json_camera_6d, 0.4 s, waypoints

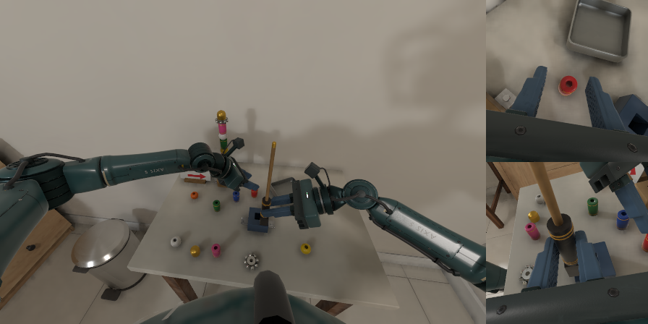R 63 120 471, -90 24 37, 14 -64 75, 20. L 27 64 604, 64 36 67, 40 59 -70, 46. Base. Camera 510, 0 -76 -65
{"right": {"position": [0.063, 0.120, 0.471], "rotation": [-0.418, -0.729, -0.541, 0.144, -0.642, 0.754], "gripper": 0.020}, "left": {"position": [0.027, 0.064, 0.604], "rotation": [0.653, -0.720, -0.237, 0.399, 0.592, -0.700], "gripper": 0.046}, "base": [0.000, 0.000, 0.000]}

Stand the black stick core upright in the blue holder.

{"right": {"position": [0.052, 0.108, 0.497], "rotation": [-0.416, -0.733, -0.538, 0.157, -0.641, 0.752], "gripper": 0.000}, "left": {"position": [0.027, 0.064, 0.604], "rotation": [0.652, -0.720, -0.237, 0.398, 0.592, -0.701], "gripper": 0.046}, "base": [0.000, 0.000, 0.000]}
